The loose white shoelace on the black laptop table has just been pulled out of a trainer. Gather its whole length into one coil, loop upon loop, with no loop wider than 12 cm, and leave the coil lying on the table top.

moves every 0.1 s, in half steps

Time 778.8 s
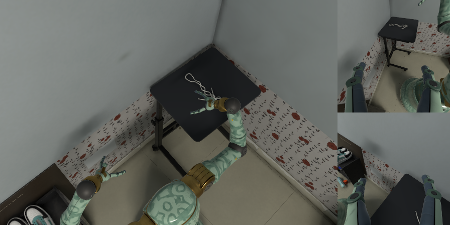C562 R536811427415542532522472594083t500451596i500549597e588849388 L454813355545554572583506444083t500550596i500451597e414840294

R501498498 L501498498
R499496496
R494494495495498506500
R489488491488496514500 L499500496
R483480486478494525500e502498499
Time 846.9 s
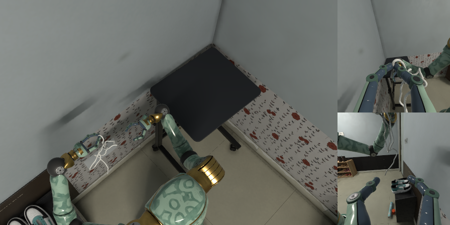C562 R469822392424500435435500576043t500473596i500527597e534850374 L443775369573504568566520428000t500504598i500495599e420816294

R517526502 L516410491497498495500e484440518
R517528502 L518410492497500495500
R517528499501498499500 L518410492494500495500
R515526498503498497500 L521410494494500495500
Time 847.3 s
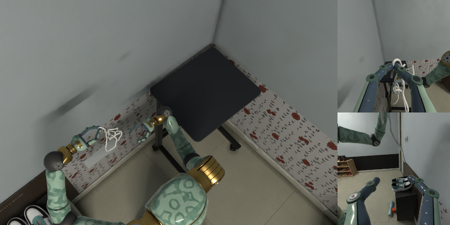C562 R472828392425501434434500575043t500473596i500527597e537852372 L446755367573504568567515427000t500504598i500495599e417802298

R515526495503500497500 L524412494496500496500
R514528493503500497500 L524412494496500496500
R515528492e506508487 L525412496496500496500
R515528492503500497500 L527412497497500495500
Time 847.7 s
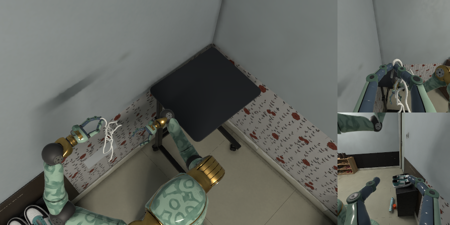C562 R475835391425503434434500575043t500473596i500527597e540853369 L451736367573504568567510427000t500504598i500495599e418788304

R514528491 L528412495497498495500
R515528489503500497500 L528412495496498496500
R515528489 L528414495496500496500
R514526491503500497500 L527414497496500496500
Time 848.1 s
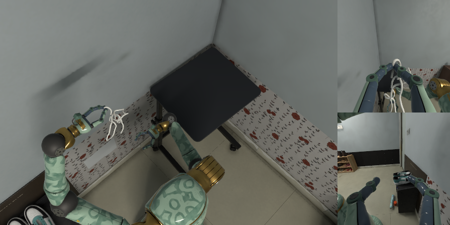C562 R478841389425506434434500575043t500473596i500527597e543855366 L456717366573504568568505427000t500504598i500495599e423772309

R511524491 L524420497496500496500
R511522491501500499500 L522430496496500496500
R509518492501500499500 L517446496
R507512495 L511462496500500497500
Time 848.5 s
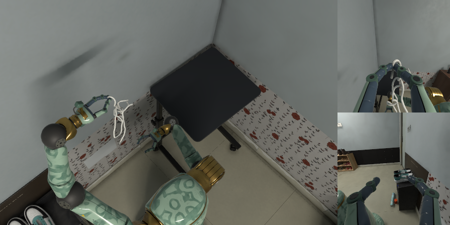C562 R480846388425508434434500575043t500473596i500527597e546856364 L461702366573504568568501427000t500504598i500495599e431758312

L507480498
R501500499 L503494497
hold
hold
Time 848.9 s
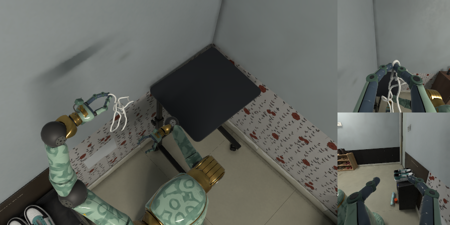C562 R480847388425508434434500575043t500473596i500527597e546856363 L461700366573503568568500427000t500504598i500495599e432756312

hold
hold
hold
L501500496
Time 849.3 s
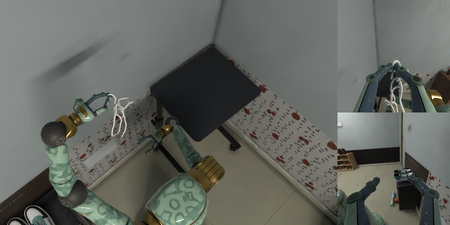C562 R480847387425508434434500575043t500473596i500527597e546856363 L461700366573503568568500427000t500504598i500495599e432756312

hold
hold
hold
hold
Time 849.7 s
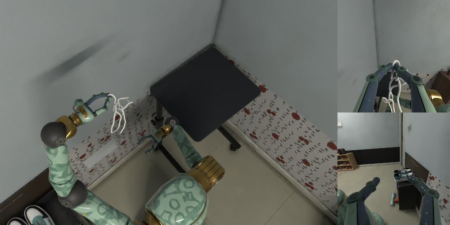C562 R480847387425508434434500575043t500473596i500527597e546856363 L461700366573503568568500427000t500504598i500495599e432756312

hold
R501492499 L501516499
R500484503 L499536501e475530492
R498476506 L495556503e467548489
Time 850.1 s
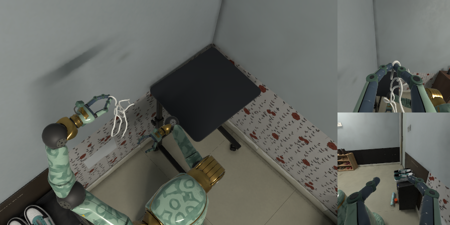C562 R480846388425508434434500575043t500473596i500527597e546856364 L461704366573503568568500427000t500504598i500495599e429760311

R499468507 L493574505
R499464507499500501500 L492588506
R498460509 L493592507
R498460509500500503500 L493592507499500501500
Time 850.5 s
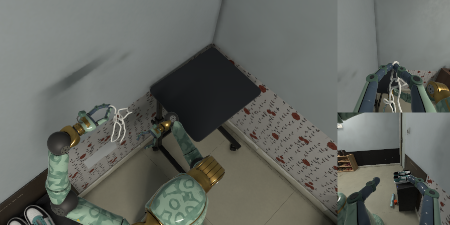C562 R480838390425507434434500575043t500473596i500527597e544854367 L459722368573503568568500427000t500504598i500495599e422775309

R499460510499500504500 L493594507
R499462510 L493594507
R498460509 L491594508
R498460509499500501500 L491594508500500500500
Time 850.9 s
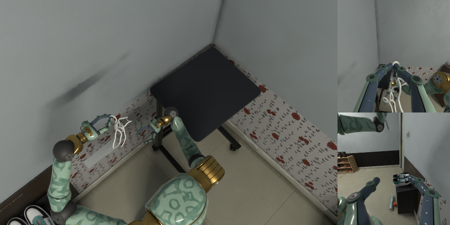C562 R479830392425506434434500575043t500473596i500527597e542852372 L457743370573504568568500427000t500504598i500495599e418792305

R499462510 L493592507e499566477
R499462510499500501500 L493588507e501560474
R499466507499500501500 L493582507
R499472504 L495564506
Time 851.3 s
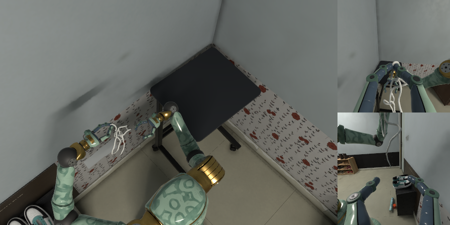C562 R478822395425504434434500575043t500473596i500527597e540850376 L455762372573504568568500427000t500504598i500495599e418806299

R500480503499500501500 L497542503
R501490501 L500522500
hold
R501498499
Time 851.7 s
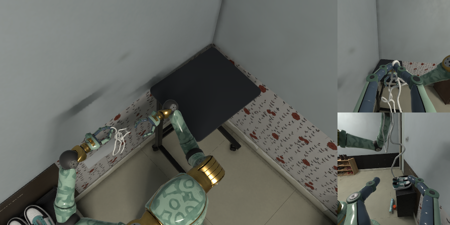C562 R478820395425503434434500575043t500473596i500527597e540849377 L454769373573504568568500427000t500504598i500495599e419810298

hold
hold
hold
hold
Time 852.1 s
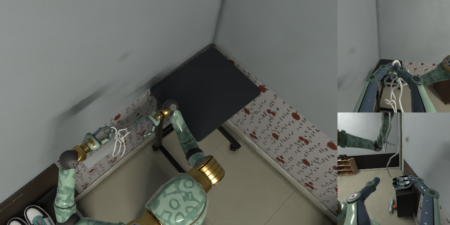C562 R478820395425503434434500575043t500473596i500527597e540849377 L454768373573504568568500427000t500504598i500495599e419810298

L503496500
hold
hold
hold
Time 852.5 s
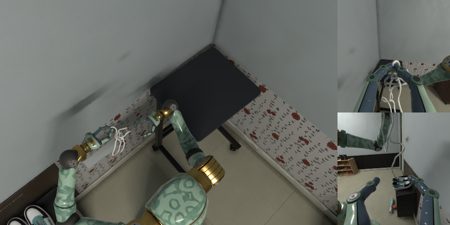C562 R478820395425503434434500575043t500473596i500527597e540849377 L454768373573504568568500427000t500504598i500495599e419810298

hold
hold
E500492
E500480
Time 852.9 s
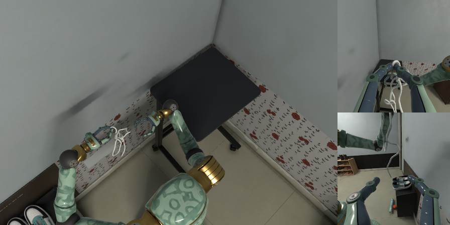C562 R478820395425503434434500575043t500473596i500527597e540849377 L454768373573504568568500427000t500504598i500495599e419810298

E500474
hold
hold
hold
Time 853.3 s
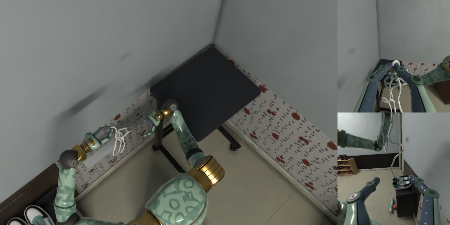C562 R478820395425503434434500575043t500473596i500527597e540849377 L454768373573504568568500427000t500504598i500495599e419810298

hold
hold
hold
hold
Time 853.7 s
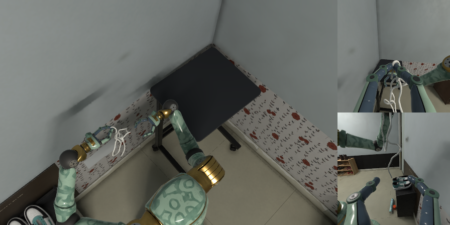C562 R478820395425503434434500575043t500473596i500527597e540849377 L454768373573504568568500427000t500504598i500495599e419810298

hold
hold
hold
hold
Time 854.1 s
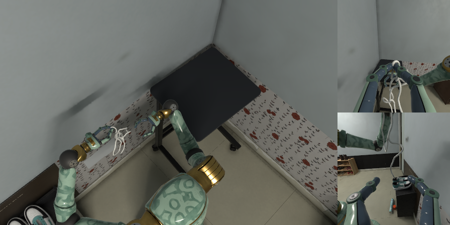C562 R478820395425503434434500575043t500473596i500527597e540849377 L454768373573504568568500427000t500504598i500495599e419810298

hold
R492504488t500505500i500495500e488506489
R481512473
R469522457t500505500i500495500
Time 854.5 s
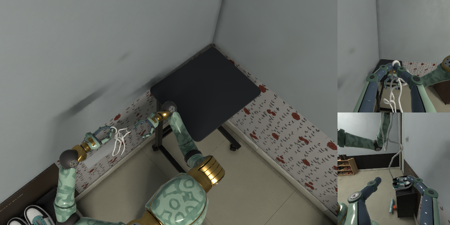C562 R476821393425503434434500575037t500476596i500524597e538851375 L454768373573504568568500427000t500504598i500495599e419810298

R460528443t500505500i500495500
R455526439t500505500i500495500
R456520445t500503499i500495499
R464512460t500502500i500497500
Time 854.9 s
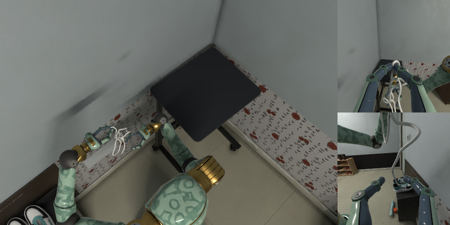C562 R466827381425503434434500575027t500481596i500519597e535854366 L454768373573504568568500427000t500504598i500495599e419810298

R473504470t500503499i500495499
R479500479t500500501i500499500
R483498483
R491498489t500499500
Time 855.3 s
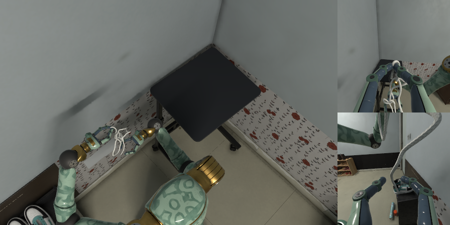C562 R461827376425503434434500575023t500482597i500516596e532855364 L454768373573504568568500427000t500504598i500495599e419810298

Ri500501500
hold
hold
hold
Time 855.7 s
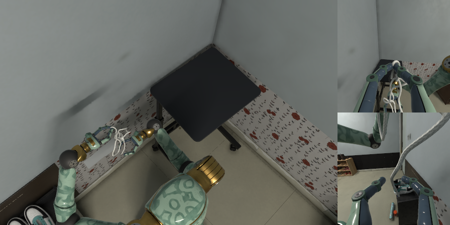C562 R460827375425503434434500575024t500482596i500517596e532855363 L454768373573504568568500427000t500504598i500495599e419810298

hold
Ri500499500
Rt500504500i500496500
hold
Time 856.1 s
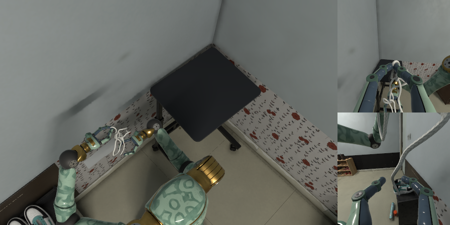C562 R460827375425503434434500575023t500483596i500516596e532855363 L454768373573504568568500427000t500504598i500495599e419810298

Rt500504500i500496500
Rt500504500i500496500
Rt500504500i500496500
Rt500504500i500496500
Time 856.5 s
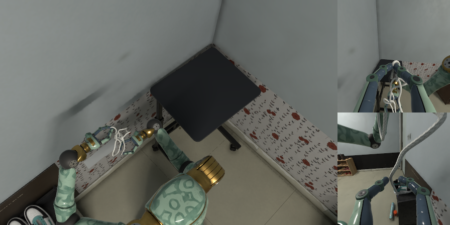C562 R460827375425503434434500575013t500488596i500512597e532855363 L454768373573504568568500427000t500504598i500495599e419810298

Rt500504500i500496500
Rt500504500i500496500
Rt500504500i500495500
Rt500504500i500495500
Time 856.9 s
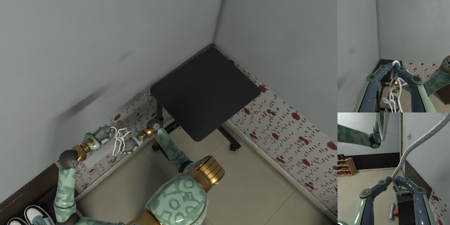C562 R460827375425503434434500575004t500493596i500507597e532855363 L454768373573504568568500427000t500504598i500495599e419810298

Rt500504500i500495500
Rt500505500i500495500
Rt500506500i500494500
Rt500507499i500493499
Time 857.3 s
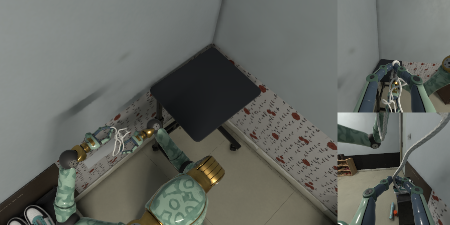C562 R460827375425503434434500575001t500494598i500506598e532855363 L454768373573504568568500427000t500504598i500495599e419810298

Rt500508498i500491498
Rt500509496i500488495
Rt500513493i500482490
Rt500517490i500477486
hold
Rt500517491
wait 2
R503514500501500499500 L503494497
R504532498503500497500 L503490497
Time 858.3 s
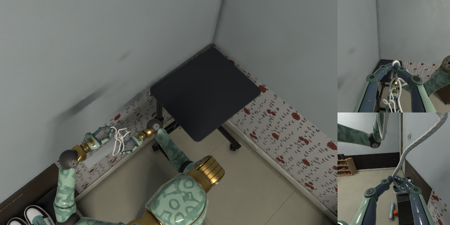C562 R460829376425504434434500575000t500495598i500505599e532855363 L454768373573504568568500427000t500504598i500495599e419810298

R503544497504500496500 L503486500
R503550497504500496500e506504487 L503484500
R504554498504500496500e506504487 L503482500
R503554500504500496500 L501482499
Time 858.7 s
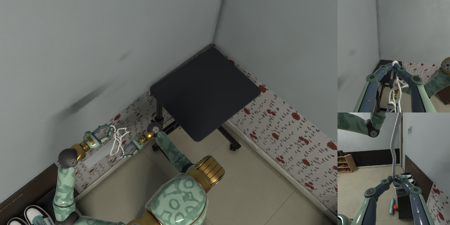C562 R461840375425508434434500575000t500495598i500505599e535856360 L454765373573504568568500427000t500504598i500495599e419807299

R501554499505500494500 L503484500
R503554497507500495500 L504484498
R504554498507500495500 L503482497
R504554498504500496500 L501482499
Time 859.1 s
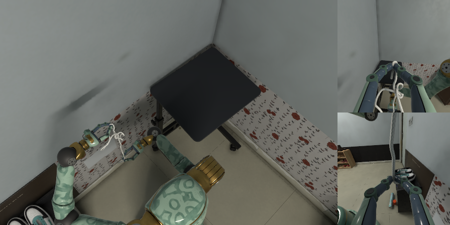C562 R461852375426514435434500575000t500495598i500505599e537857359 L454761373573504568568500427000t500504598i500495599e418805300

R501554499504500496500 L503482500
R501552499505500494500 L504484498
R504552498505500494500 L503484497
R504554498504502496500 L501482499
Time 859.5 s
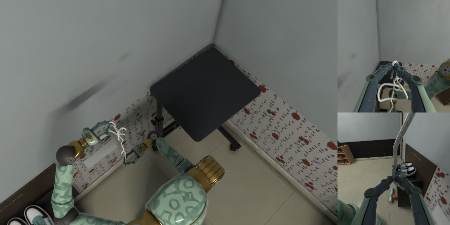C562 R461864375426519435434500575000t500495598i500505599e538857358 L454758373573504568568500427000t500504598i500495599e418803301

R501554499504502496500 L503482500
R501554499505500494500 L503482500
R503554497505500494500 L504482498
R504552498505500494500 L504484498
